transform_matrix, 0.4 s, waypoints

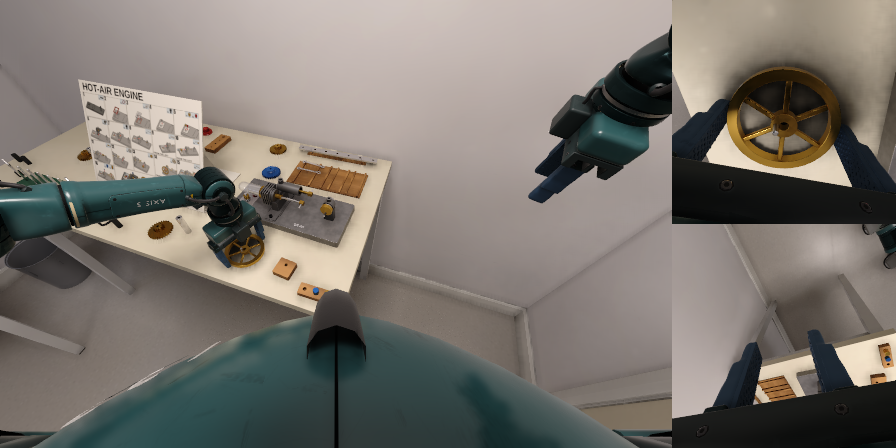R 395 -304 315, 19 0 -98, -85 50 -16, 45. L 480 236 18, -1 -1 -100, 78 -62 0, 99. Base. Head 0 50. Camera 107 0 561, 64 0 -77, 0 -100 0
right matrix: -0.490 -0.852 0.186 0.395 -0.867 0.498 -0.003 -0.304 -0.090 -0.163 -0.982 0.315; gripper: 0.045
left matrix: 0.622 0.783 -0.007 0.480 0.783 -0.622 -0.006 0.236 -0.009 -0.002 -1.000 0.018; gripper: 0.099
base: 0.000 0.000 0.000
head: 0.001 0.874

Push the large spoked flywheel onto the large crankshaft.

right matrix: -0.416 -0.851 0.319 0.405 -0.900 0.436 -0.010 -0.225 -0.130 -0.291 -0.948 0.283; gripper: 0.103
left matrix: 0.525 0.851 -0.017 0.479 0.847 -0.525 -0.084 0.228 -0.081 0.029 -0.996 0.061; gripper: 0.089
